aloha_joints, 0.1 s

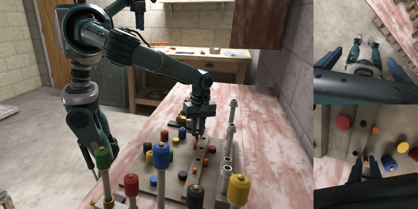R joints 79 75 -103 89 -93 66 -71, 415 -470 41, 0 0 -100, -100 6 0, 18. L joints 121 28 -82 115 -56 98 -88, 301 59 389, 0 0 -100, 0 -100 0, 110. Torso joints 482. Base. Camera 96 -1094 458, 23 89 -40, 97 -25 0
[2.106, 0.482, -1.423, 2.001, -0.969, 1.710, -1.543, 1.00, 1.372, 1.306, -1.801, 1.556, -1.619, 1.151, -1.246, 0.17, 0.482, 0.000, 0.000, 0.000]

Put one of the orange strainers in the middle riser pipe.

[2.105, 0.482, -1.424, 2.001, -0.969, 1.710, -1.543, 1.00, 1.372, 1.306, -1.801, 1.556, -1.619, 1.151, -1.246, 0.08, 0.482, 0.000, 0.000, 0.000]
